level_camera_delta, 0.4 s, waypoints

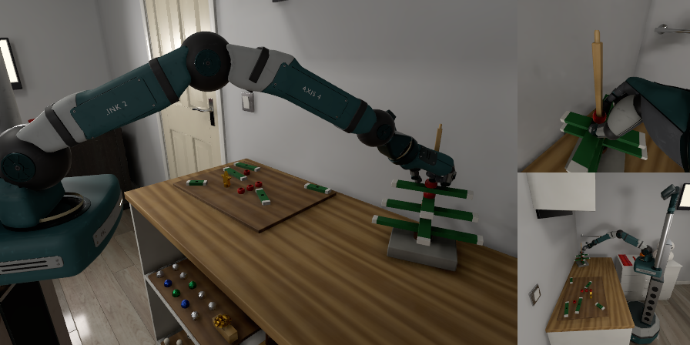R 400 310 731, 31 77 56, 87 0 -50, 24, tips 15 19 124, 15 74 125, 7 43 74. Base. Camera 1322, -1 35 94, 100 4 0

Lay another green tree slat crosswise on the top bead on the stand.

R472474478500502500501t500500500i500500500m500501500 B500500500
